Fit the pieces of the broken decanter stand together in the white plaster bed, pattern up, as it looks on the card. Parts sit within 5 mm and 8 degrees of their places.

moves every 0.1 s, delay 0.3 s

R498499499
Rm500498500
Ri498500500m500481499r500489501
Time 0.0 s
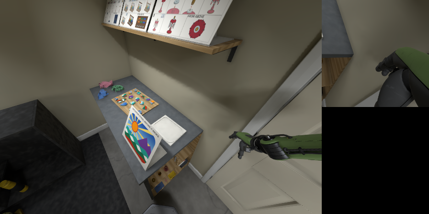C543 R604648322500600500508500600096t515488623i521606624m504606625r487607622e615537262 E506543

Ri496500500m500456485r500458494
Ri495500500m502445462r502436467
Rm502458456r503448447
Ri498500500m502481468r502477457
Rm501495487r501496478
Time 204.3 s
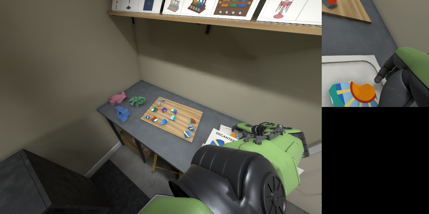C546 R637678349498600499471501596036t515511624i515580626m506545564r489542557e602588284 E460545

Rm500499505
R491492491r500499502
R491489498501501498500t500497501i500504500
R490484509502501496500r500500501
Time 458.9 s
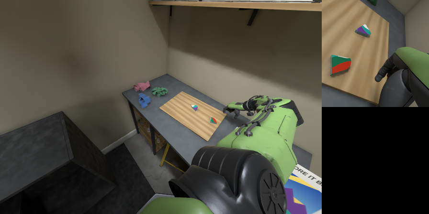C546 R625654377507600504442501582038t515511624i515583626m507544574r490540566e599573306 E460545

hold
hold
hold
R496497510504503499500t500502500i500498500
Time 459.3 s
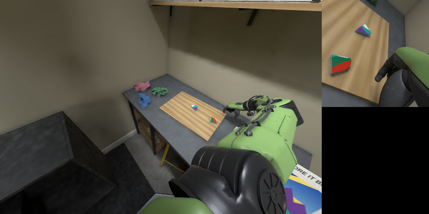C546 R624654377507600504442501582038t515511624i515583626m507544574r490540566e598573306 E460545

R494494524509506499500t501507500i501494500m500500498r500500499
R493490538515509498500t500502500i500498500m499500500r500500501
R493486546518512498500
R494481551520516499500i500502500m500500501r500500501
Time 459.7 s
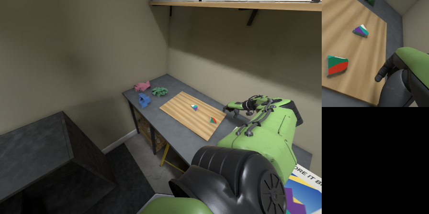C546 R624653380508599507444498583036t515511624i515582626m507544574r490540566e598573307 E460545

R494477552521518500500
R495476549521520501500t500499500
R496476544519521502500
R497477538517523503500
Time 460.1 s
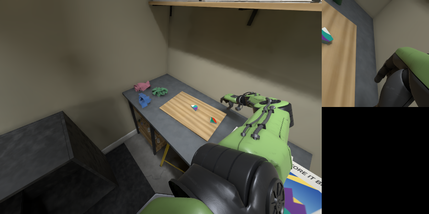C546 R622647400512595530460477589034t515513624i515580626m506544574r490540567e596575308 E460545

R497479533516524505500
R496482527514524507500
R495487522511525508500
R492492516508525509500
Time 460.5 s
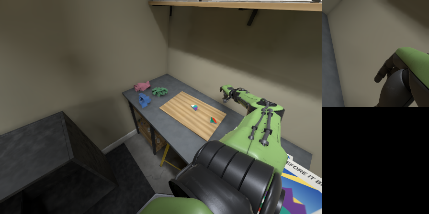C546 R621637419520586547489454588035t515513624i515581626m506544574r490540567e593579310 E460545

R489499512505525511500
R483506508502525512500
R477513503499524514500
R470519499496522515500
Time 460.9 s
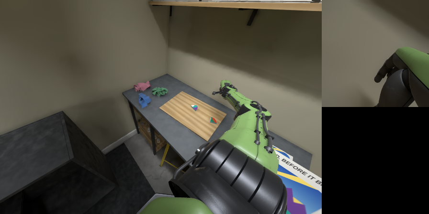C546 R619631428527582551525443578035t515513624i515581626m506544574r490540567e588585314 E460545

R464525494493521516500
R456531490489519515500
R451534486487517515500
R449535483486515514500
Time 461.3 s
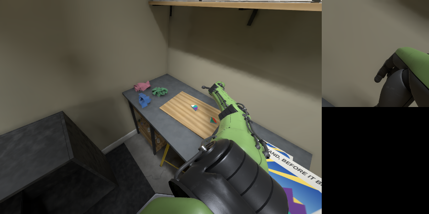C546 R609638428525589539560454565035t515513624i515581626m506544574r490540567e577592319 E460545

R451534481486512512500
R456530480487509509500
R461526481488507508500
R469520484490505506500
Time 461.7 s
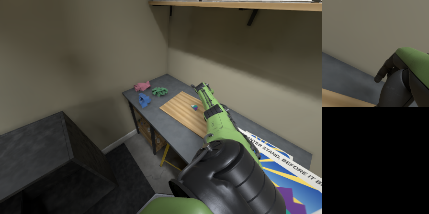C546 R590652421512598518581480554035t515513624i515581626m506544574r490540567e563598324 E460545

R477515487492503504500
R488508492496502502500
hold
R499500499
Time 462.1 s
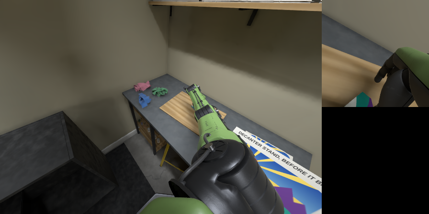C546 R575662414503600501587496548035t515513624i515581626m506544574r490540567e553600327 E460545

hold
R499501500
R499506499499499501500
R500512499499498501500
R500513499500498501500
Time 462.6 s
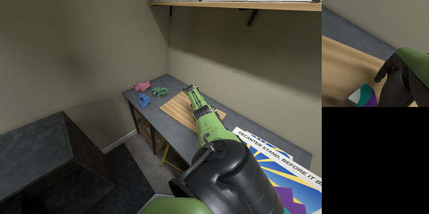C546 R573663412502600499588499547035t515513624i515581626m506544574r490540567e551601327 E460545

R500511499501499501500
R499507499
R498505499
R499502499501500500500
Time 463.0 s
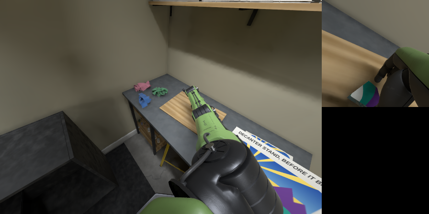C546 R574666412501600498587500549035t515513624i515581626m506544574r490540567e550600328 E460545

hold
hold
hold
hold
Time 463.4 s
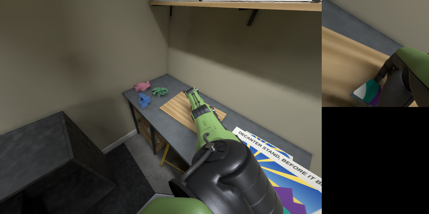C546 R574669412500600499587500549035t515513624i515581626m506544574r490540567e550601327 E460545

hold
hold
R500500499
hold
R500500499
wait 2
R499500499500500500500t500508500i500493500
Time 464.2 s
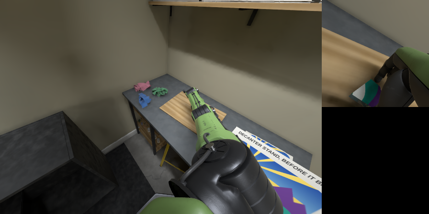C546 R574669412500600499587500549035t515513624i515581626m506544574r490540567e550601327 E460545

Rt500512500i500488500
Rt500504500i500495500
Rt500504499i500496499m500500499r500500499
Rt501507498i501493498m500500497r500500497
Rt501511498i501490498
R498499499m500500497r500500497
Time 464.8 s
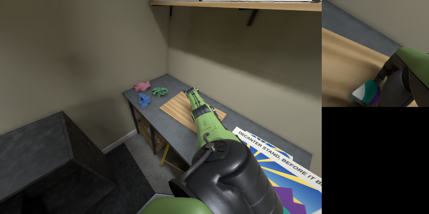C546 R574668412500600499587500549025t515519625i515574626m506544574r490540567e550601328 E460545

R498495499499500499500t501512498i501489498m500500497r500500497
R498490499m500500497r500500497
R499485499498501498500m500500497r500500497
R499485500m500500497r500500497
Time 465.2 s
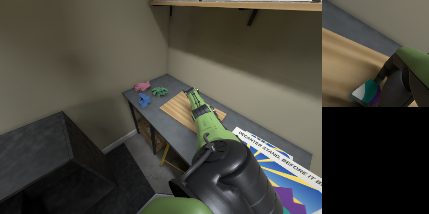C546 R574668412500600499587500549023t515520624i515573625m506544571r490540563e550601327 E460545

R499491499499500499500
R499497499m500500497r500501497
hold
hold
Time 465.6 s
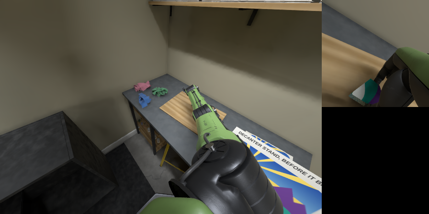C546 R574663412502600497587499548023t515520624i515573625m506544567r490540560e551600328 E460545

R499499499m500501498r500501499
hold
R498498499
R500497500t500511498r500501499
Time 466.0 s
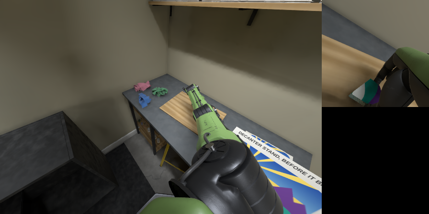C546 R574663412503600497587499549023t515520624i515573625m506544564r490541557e551600327 E460545

R508492506504498498500
R519486513508494496500
R532479520513490493500
R541473524516487490500
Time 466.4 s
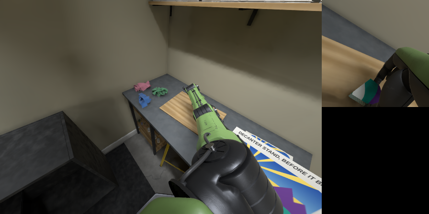C546 R575661413503600497587499549024t515520624i515573625m506545563r490542556e551600328 E460545

R547468524517485488500
R550466521517482486500
R549466516516480484500
R545466511514478483500
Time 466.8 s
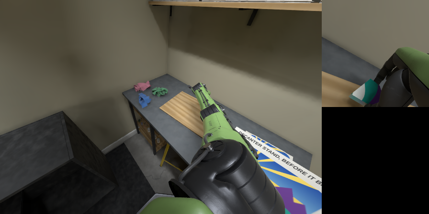C546 R589652422513598517578480559024t514520624i515573625m506545563r490543555e559598326 E460545

R539469505511477483500
R533473499508476484500
R526478494505475485500
R520483490502474485500
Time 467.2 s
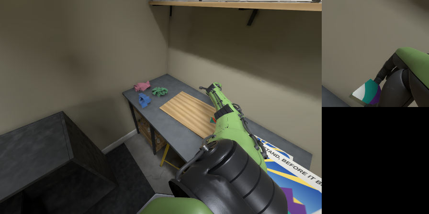C546 R609638431524587542551452571024t514520624i515573625m506545563r490543555e573594321 E460545

R513491485499474486500
R507498479496473488500
R502505473493473489500
R499511466490473491500
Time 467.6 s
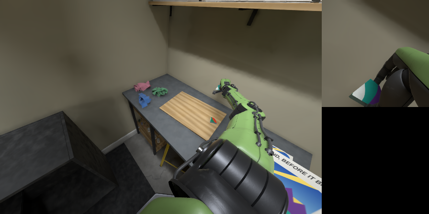C546 R620629429524579556512440579024t514520624i515573625m506545563r490543555e585587316 E460545

R496517459487473493500
R494521453484474495500
R494526447482476497500
R494528442481478498500
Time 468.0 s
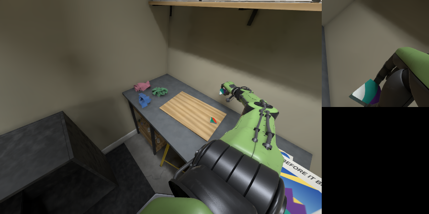C546 R622632418515582555473450582024t514520624i515573625m506545563r490543555e591581312 E460545

R496528437480480500500
R497527435479482501500
R498525434480485503500t502511498
R499522434480487503500
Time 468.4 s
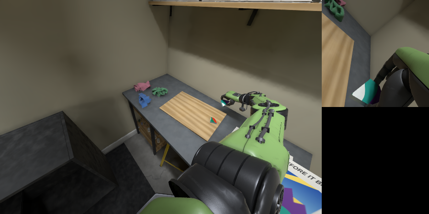C546 R621643397504593537443472577024t514520624i515573625m506545563r490543555e595578308 E460545

R500518439482490504500
R499514446484492504500
R499510456487495503500
R499506467491496502500
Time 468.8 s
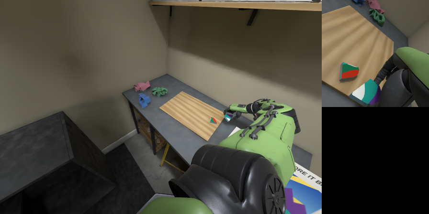C546 R622653370496599510428490569024t515520624i515573625m506545563r490543555e599578303 E460545

R498502481495498502500
hold
R496499498499500500500
hold
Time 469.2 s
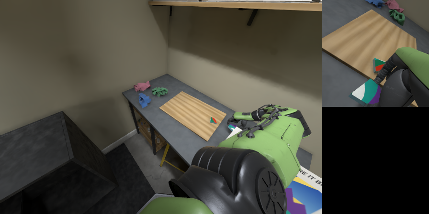C546 R623657354492600494424498564024t515520624i515573625m506545563r490543555e602577300 E460545

R497500499
B494500500
B483500500
B470500500
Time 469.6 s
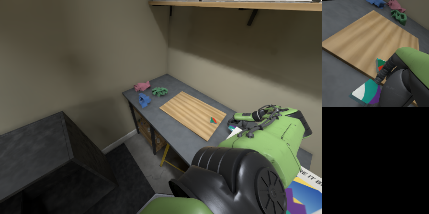C546 R623657353492599493423498564024t515520624i515573625m506545563r490543555e602577299 E460545

B459500502
B449500502
B441500502
B435500501
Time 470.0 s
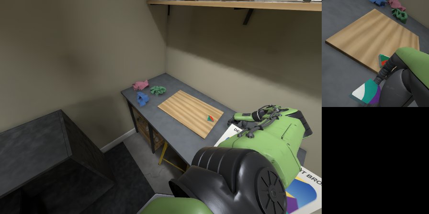C546 R624657352492599493424499564024t515520624i515573625m506545563r490543555e602577300 E460545

B432500500
B430500499
B432500499
B436500499
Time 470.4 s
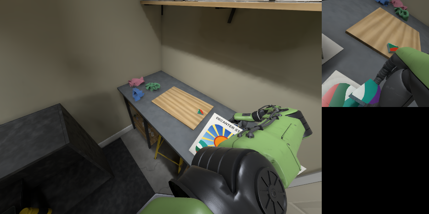C546 R623657353492599493424499564024t515520624i515573625m506545563r490543555e600577302 E460545

R497499499 B443500499
Rt500511498 B451500499
B462500499
B473500499
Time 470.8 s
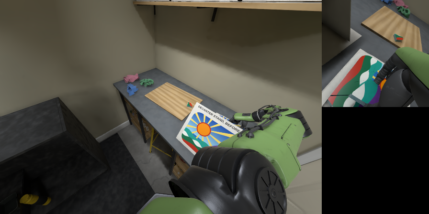C546 R623657353492599493424498564024t515520624i515573625m506545563r490543555e600577302 E460545

B486500499
hold
hold
hold
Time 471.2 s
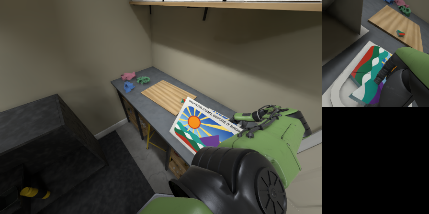C546 R623657353492599493424498564024t515520624i515573625m506545563r490543555e601577300 E460545

hold
hold
hold
hold
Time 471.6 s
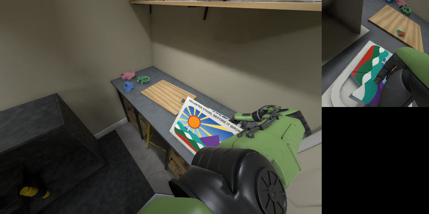C546 R623657353492599493423498564024t515520624i515573625m506545563r490543555e602577299 E460545

hold
R498497498
R498493498e500494500
R498490498e500491500
